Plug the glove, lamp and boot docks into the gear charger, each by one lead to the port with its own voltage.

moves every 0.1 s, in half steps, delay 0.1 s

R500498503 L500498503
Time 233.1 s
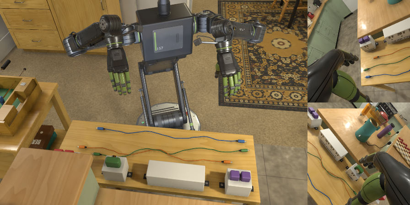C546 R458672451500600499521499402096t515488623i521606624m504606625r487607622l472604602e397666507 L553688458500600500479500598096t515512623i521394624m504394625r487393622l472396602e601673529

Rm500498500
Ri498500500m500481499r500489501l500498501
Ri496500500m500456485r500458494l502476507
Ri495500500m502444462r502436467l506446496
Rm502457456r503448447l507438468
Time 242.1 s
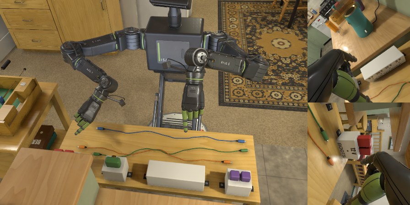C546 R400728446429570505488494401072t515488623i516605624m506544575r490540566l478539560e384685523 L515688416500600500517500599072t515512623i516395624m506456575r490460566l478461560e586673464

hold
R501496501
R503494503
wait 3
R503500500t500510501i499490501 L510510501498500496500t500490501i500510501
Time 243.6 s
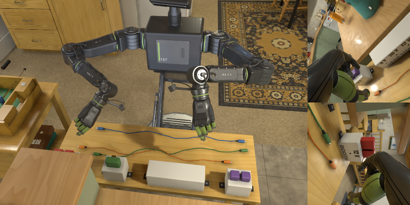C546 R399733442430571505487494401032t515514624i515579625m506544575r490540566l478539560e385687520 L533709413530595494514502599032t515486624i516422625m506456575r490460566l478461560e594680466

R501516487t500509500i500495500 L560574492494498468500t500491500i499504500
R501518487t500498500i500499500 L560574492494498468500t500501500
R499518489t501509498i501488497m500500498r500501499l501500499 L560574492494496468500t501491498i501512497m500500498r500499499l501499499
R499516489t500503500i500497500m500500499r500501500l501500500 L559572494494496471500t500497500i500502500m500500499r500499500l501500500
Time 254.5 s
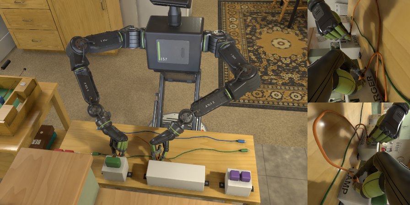C546 R443746413492571430599496485000t514536624i517558626m507545563r490543556l478542551e400669505 L485748408489572431599504488000t515464624i516442625m507455563r490457556l478458551e580685461

hold
hold
R498498493 L505500491
R500498497 L504498498
R504498501 L503498503
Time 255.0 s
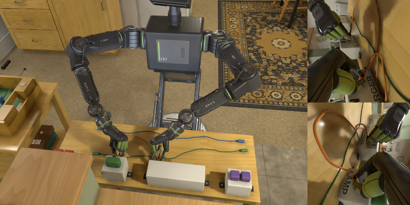C546 R443746413492571430599496484000t514536624i517558626m507545563r490543556l478542551e399669505 L485748408489571431599504488000t515464624i516442625m507455563r490457556l478458551e581685461

R504496504 L502498504
R504496504 L503496505
hold
Lt501479492i504521491
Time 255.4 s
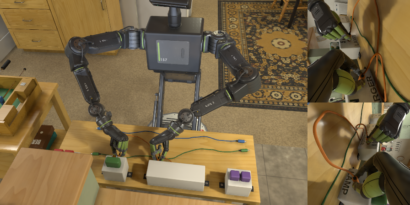C546 R443747413491571430599496484000t513536624i517558625m507545563r490543556l478542551e398669506 L485748409490571431599503489000t513464624i516442626m507455563r490457556l478458551e582686461

Lt500482493i503518493r500499499
Rt502519493i502481492 Lt500489496i502511496
Rt501507498i501494498 Lt500496499i501504499r499500500
Rt500499500i501501500 Lt501501500i500499500r500501500
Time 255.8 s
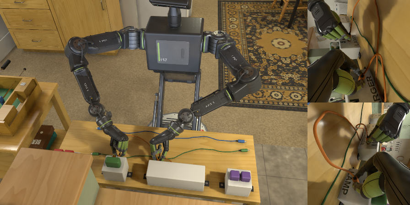C546 R444747413491571430599496484000t513536624i516558625m507545563r490543556l478542551e398669506 L485748409490571431599503489001t513464624i516442626m507455563r490457556l478458551e582686461

Rt501497500i501503500 Lt501503500i500497500
R503496503t500496500i500505500 Lt500504500i499496500
Rt501492500i499509500m500499505r500499502l501498502 Lt501510499i499491499m500502503r500501504l500502504
Ri499507500m500499504r500498506l500499503 Lt501507500i499494500m500501503l500501503
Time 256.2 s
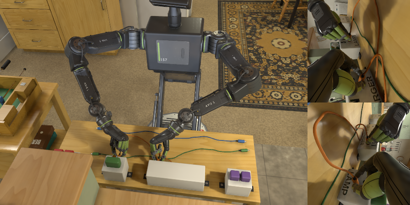C546 R444746413491570430599496484006t513532624i517561625m507545563r490543556l478542551e398669506 L485747409490571430599503489006t513467624i516439626m507455563r490458556l478458551e582686461

Rt502496500i499504500m500499508r500499504l501498506 Lm500501508r500502507l501502506
Rt501499500r500499503l500499503 Lt501501500m500500505l500501503
Rm500500503r500500502 Lr500500504l500500503
Rm499500502l500500502 L500498503m499500502r500500502l500500502
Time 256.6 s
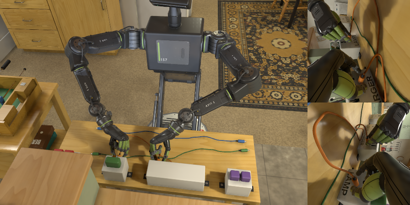C546 R444746413491570430599496484014t515526624i515568626m507543570r490541561l479540556e398669506 L486747409490571431599503489015t514474624i515432626m507457569r490460563l479460556e582686461

R502492507500502500500m499500502r500500502 L500492508500496500500m499500502r500500502
R502486513500504500500r500500502 L501486514500492500500r500500502
R505476521500510500500m500500502r500500502l500500502 L503476524500486500500m500500502l500500501
R507468528500516500500m500500502r500500502 L503468532500480500500m500500502
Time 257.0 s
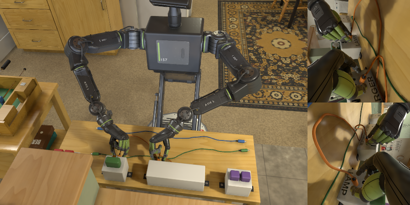C546 R444745414490571430598496483014t515526624i515568626m506543572r490541563l478540558e398669507 L485746410492571430600503492014t515474624i515432626m506457571r490460565l478460558e582686462

R509466535500522500500 L504464538500472500500m500500502
R509468538500526500500r500499501l501499501 L505468539500466500500m500499502
R503474535500528500500r500499501 L516476536497464500500l501501501
R497482527500530500500 L533484529497462500500
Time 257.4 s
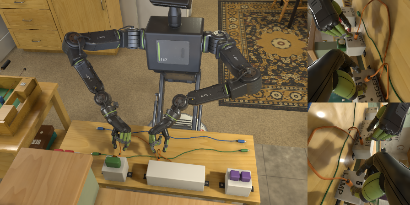C546 R445739421480571432595496468014t515526624i515568626m506543574r490541565l478539559e393668514 L487740417506571430599503512014t515474624i515432626m506457573r490459566l478460559e582687461

R491492516500530500500 L556492518500462500500e509500502
R485498505499530501500 L574500510500462500500e519498506
R480502498499532501500 L583506507500462500500e530502508
R477504498500532500500 L587508508500462500500e529506510
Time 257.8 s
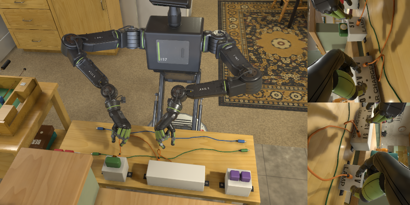C546 R442737425465570438585496447014t515526624i515568626m506543574r490540566l479539560e389673517 L498738421524571434592504538015t515474624i515432626m506456574r490459566l479461560e584687462

R477502496499530499500 L585506507499464499500
R476508497499530501500 L585508507499464499500
R476504497499530501500 L585506507499462499500
R476506497500532500500 L585506507500462500500e529504513
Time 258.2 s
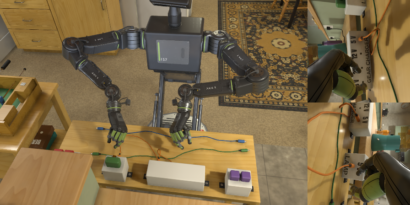C546 R436738424452570447570495429014t515526624i515568626m506543574r490540566l479539560e390676515 L517740422541571442578505562015t515474624i515432626m506456574r490459566l479461560e592689464

R476504497500532500500 L585506507500462500500e526502513
R476506497500530500500 L587506505500462500500e532504515
R474504496499530501500 L584506505500464500500e529508515
R474506496499532501500 L587508505500462497500e529508515
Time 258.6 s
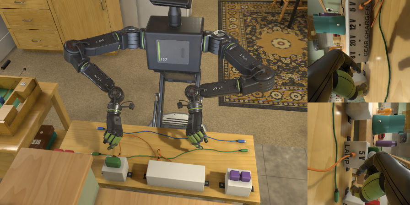C546 R430740424442571460552494415014t515526624i515568626m506543574r490540566l479539560e392677511 L536741423555571456558506581015t515474624i515432626m506456574r490459566l479461560e599690467

R474506496500530500500 L587506505499462499500e529502518
R474506496500530500500 L587506505500464500500
R474504496500530500500 L584504505500464500500
R474504496500530500500 L584504505500462500500
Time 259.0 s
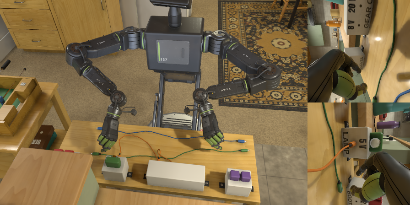C546 R424742423434571474531494405014t515526624i515568626m506543574r490540566l479539560e395678507 L555743424565571472533506594015t515474624i515432626m506456574r490459566l479461560e606691472

R474506496499530501500 L582506504499464499500
R476504497499528501500 L577506504499468499500
R483502498500522500500 L558502504500474500500
R489502501500514500500 L537500504500484500500e509498508
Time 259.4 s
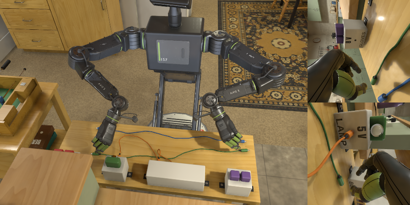C546 R418743423430570489510494401014t515526624i515568626m506543574r490540566l479539560e398680503 L573745425570571490508506599015t515474624i515432626m506456574r490459566l479461560e613693476

R494500500 L516498503500492500500e501494501
R496498502
L500498503
hold
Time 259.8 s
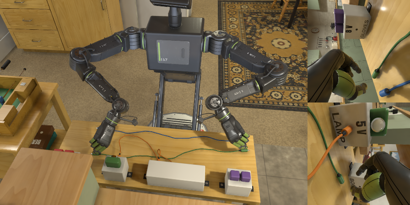C546 R417744423429571493503494400014t515526624i515568626m506543574r490540566l479539560e400681501 L578745425570571496500506600015t515474624i515432626m506456574r490459566l479461560e615693478

hold
hold
R499498501 L499498501
L496496502
hold
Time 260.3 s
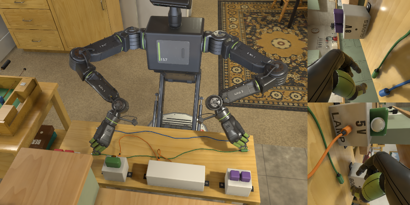C546 R417744423429571493503494400014t515526624i515568626m506543574r490540566l479539560e399681501 L578745425570571496500506600015t515474624i515432626m506456574r490459566l479461560e615693478

hold
hold
R499506504t501503500i500496499 L500506500t501498500i501505499
R499516504t501512498i501487497m500500498r500501498l500501498 L501516499t501489498i502513497m500500498r500500498l500499498
R500530503t500504499i500495499m500501500r500501500l500501500 L501528496500498497500t501497500i501505499m500501500r500501500l500499500
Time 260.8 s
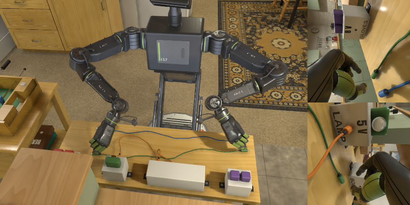C546 R416745423429571493503494400012t515528624i515566625m506543574r490540566l479539560e399681501 L578746425570571496500506600013t515473624i515434625m506456574r490459566l479461560e614693477

R500538503t501513496i502487496m500500498r500500498l500501498e508512491 L501534496t501488497i501512496m500500498r500500498l500500498
R502536504500498500500t500496501i499505501m500500501r500500501l500500501e508512491 L501534496t500501500i499499500m500500501r500500501l500500501
R503526503i499505502m500500501 L501526499t501493498i501506498m500500498r500499498l500500499
R502520504 L501520501t499507502i498491503m500500502r500500501l500500501
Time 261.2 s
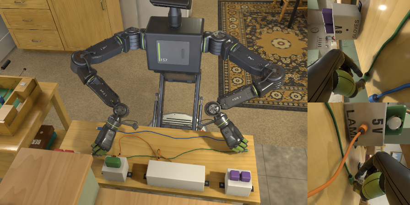C546 R417752423429570493504494400001t516535623i516558623m506543573r490540565l479539559e400684500 L578753424571570497499506600000t516465622i516444623m506456573r490460565l479461559e613696476

R499518504 L500516503m500500501
R499510501 L500512503i499491502
R499510501 L500508500i499496501
Rt502499501 Lt502503501i500499500
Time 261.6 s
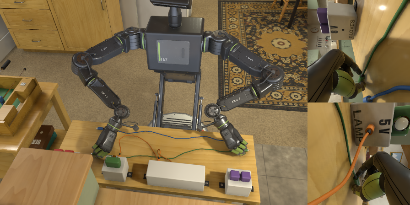C546 R417755423429570492504494400008t513530624i515564626m506544574r490541566l479539560e401686499 L578756424571570496499507600008t513469624i515436625m506456574r490460566l479461559e612698476

Rt503499501 Lt503504501
Rt504498501i500501500 Lt504504502
hold
Rt504505500i501495500 Lt504498501i501505500
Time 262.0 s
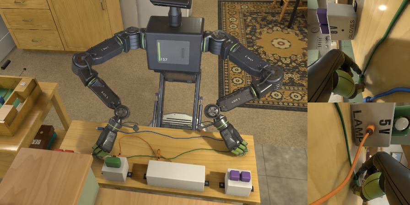C546 R417755423429570492504493400008t512530624i515563625m506544574r490541566l479539560e401686499 L578756423571570496499507600009t512470624i515436625m506456574r490460566l479461559e612698476

Rt503505500 Lt503495500
Lt503494500
Rt503506500i501493500 Lt503494500i501507500
Ri501493499 Lt503494500
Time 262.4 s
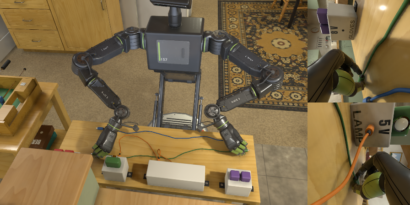C546 R417755423429570492505493400005t513533624i515561626m506544574r490541566l479539560e401686499 L578756423571570496499507600005t512467625i515438626m506456574r490460566l479461559e612698476

Rt502506500i501492499 Lt503494500i501507500
Rt502505498i501492497 L503506505t503495499i501507498
Rt503510496i502486495m500500497r500500498l500500498 Lt503490496i502513495m500500498r500500498l500500499
Rt504516494i504481492r500500497l501500497 Lt504485494i503518493m500500497r500500497l501500497
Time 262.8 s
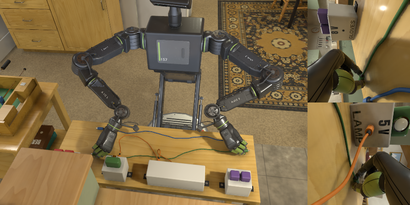C546 R417755423429570492505493400002t513535625i515560627m506544574r490541566l479539560e401686499 L578756423571570496499507600002t513464625i515439627m506456574r490460566l479461559e612698476

Rm500500497 Lt504484494i504519493
Rm500500497r500500497l501501497 Lm500500497r500500497
R499504507504498498500t502514495m500500497r500500497 L502498507503504500500t503485495i503519493m500500497r500500497l501500498
R499496507504494498500i502481493m500500497l500500498 L499490507503510500500m500500497l500500498
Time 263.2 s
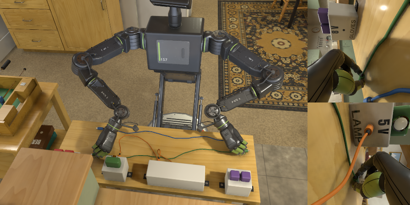C546 R417755422429570491505492400000t514536624i517560626m506544570r490541562l479540556e401686499 L578756423571570495499508600000t514463624i517440626m506456571r491460562l479461556e612698476

R499482510501486499500m500500497r500500497l500500498 L493476505501518501500m500500497r500500497l500500498
R496468510501480499500 L485460505500526500500t502489497i502514496m500500497l500500498
R491458510500476500500t503511497i502488496m500500497r500501497l500501498 L471456506500534500500t502493498i502510497m500500497r499499497l500499498e513472512
R489460512500474500500t502507498i501492498m500500497l500501498 L459460504500536500500m500500497
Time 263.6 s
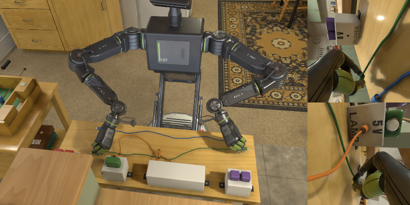C546 R416751423431571485516494401001t513535624i516558626m506544567r490541559l479540554e397684503 L576751424570570485515506599001t513464624i516441626m507456567r491460559l479461554e615696479

R486462512500472500500 L450462498500536500500l500499499
R484466512501470499500t502508498m500501498r499501499 L448468499503538500500t501491497i501508497r500498499l500499499
R484470515501470499500 L443472500501538501500
R485476516500470500500t502509498 L443480500500536500500t501489497i501509497
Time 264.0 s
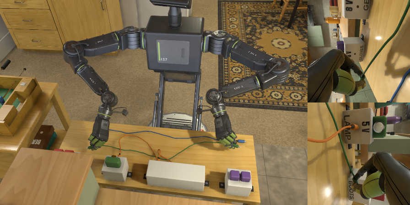C546 R413743425436571470537494407002t514534624i516558626m506545564r490542557l478541552e389680514 L565744423563570467542505591002t514465625i516441626m507456565r490458557l478459552e617691480

R484484515500468500500e468510557 L442488502500538500500t500491498i501509498m500499499
R482490514500468500500m500500501 L441494500500538500500e496494496
R481494515500470500500t501509497 L440496498500538500500t501491497i502510497e494494495
R481496515500470500500t501511496i502489496m500499500e480508546 L440496498500538500500i501509497e491494495
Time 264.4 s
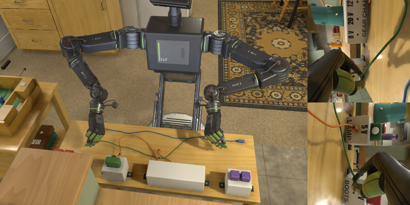C546 R410740428444570456557495418002t514534625i516558626m506545564r490542557l478541552e383681526 L551742423552570451565505576002t513465625i516441626m507455564r490458557l478459552e616690479

R481498515500470500500t501508497i502492497m500500499r500501500e483512546 L442498499500536500500i502510497e491494489
R481498515500470500500t501509498i502491497e484508545 L442498499500536500500i501508497
R482498517501468499500t501508498i501492498e489504536 L440498498501538501500
R484496515501470499500e493494529 L443496497501538501500i501509497
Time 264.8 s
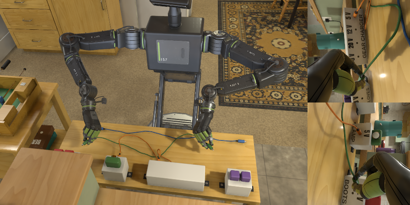C546 R406740431455571445574496433002t514534624i517558626m506545563r490543557l478541552e379683537 L538741422537570438583504555002t513465624i516441626m507455564r490458557l478459552e614688477

R488496511500474500500t501509497i501491497m500500501 L453498498500530500500t501489497i501511496
R489496509499480501500t501508498 L465498501500524500500t502487496i502513496r500499499
R491496508499484501500e499490510 L470498500501520501500t502489497i502511497m500500499l500499499
R491496508500484500500e496510510 L469496499500522503500t501491498i501508498
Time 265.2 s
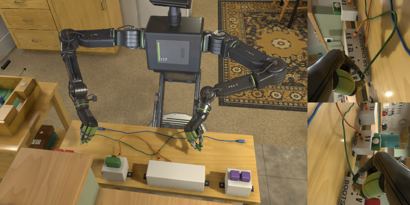C546 R403740432465570438585496447002t514534624i516558626m506545564r490543557l478541552e378680541 L527741421523570432593503536002t513465624i516441626m507455564r490457557l478459552e612687476

R489498509500478500500 L459496498499526501500m500501500
R486496512500474500500 L453496498500530500500i501509497r500501501l501501501
R484496515500472500500t501510497 L449498497500534500500m500500501
R482494514500470500500t501509498i501493498 L445496496500536500500t502490497i502510497
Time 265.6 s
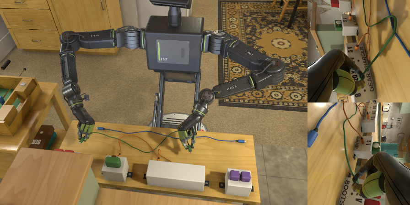C546 R401740434476571434592496461003t514534625i516558626m506545564r490543557l478541552e377685545 L517741421509570429599503516002t513465625i516441626m507456563r490457556l478458551e609686474

R481496507500468500500 L446498492500536500500t502488496i502511496
R483496498499468501500 L447498487501536501500t502487496i502512496m500500499r499499499l500499499
R482496487499470501500i501492497 L451498483501534501500t502485495i502514495
R482496478500472500500 L458498481500530500500t502484494i502516494
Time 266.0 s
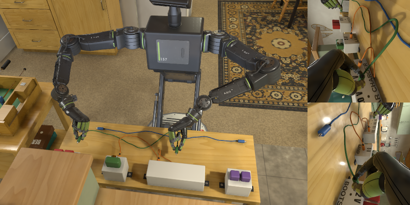C546 R397740435491571430599496484002t514534625i516558626m506545564r490543557l478541552e377689544 L504741419490571430599503489001t513465625i516441626m507455563r490457557l478458552e603682470

R488496481501478501500 L468498485500522500500t502486495i502514495
R492496488500486503500 L480496490500516500500t502491497i501509497
R498496496499494501500 L493496496t502492498
R501498501500498500500 Lm500500501
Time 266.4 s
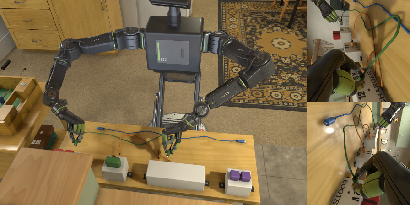C546 R394739431501571429600496498002t514534625i516558626m506545564r490543557l478541552e379690536 L497741415480571432597503474002t513465624i516441626m507455563r490457556l478458551e593672467

Lr500500501l500501501
R503496500 L503498503i502508498
hold
hold
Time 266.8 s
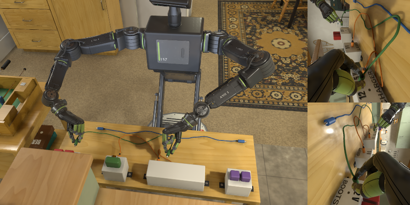C546 R395739431502571429600496498002t514534625i516558626m506545564r490543557l478541552e379691535 L498741415480571432597503474002t513465625i516441626m507455564r490457557l478459552e592671467

hold
R504496501 L503498503
hold
hold
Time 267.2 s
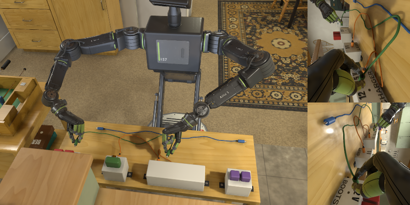C546 R395739431501571429600496498002t514534625i516558626m506545564r490543557l478541552e379691535 L498741415480571432597503475002t513465625i517441626m507455564r490457557l478459552e592671467

hold
R501502499499502501500 L503504500500496500500
R498510493499504501500e501514496 L504510496499492501500e503516497
R495520488500508500500e502522491 L509520490499484501500e514560494
R492526482499512499500e505524488 L509526484497478500500
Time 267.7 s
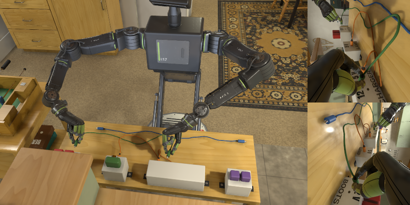C546 R394740430500570429600497497002t514534625i516558626m506545564r490543557l478541552e379692535 L498742415482570431597503477002t513465625i517441626m507455564r490457557l478459552e593673467

R493524481497512500500e505524488 L512528484497480500500t502490497i500509497l501500500
R496518480499510501500e506524487 L508518483497484500500t502491497i500508497
R496508483499506501500 L505506486
R498502487 L501502490499496501500
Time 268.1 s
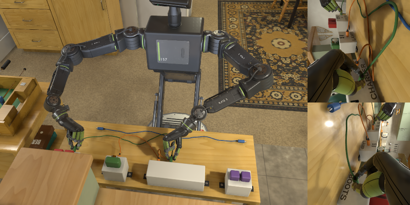C546 R392746425495570429599496488002t514534625i516558626m506545564r490543557l478541552e380697533 L500747411492570429600503491002t513465624i516441626m507455564r490457557l478459552e595687466

R498498490 L501498490
R501496490 L502498491500500500500
R502496491 L501496493
R501496493t501511497i501491498 L504498493t502490497i502509497
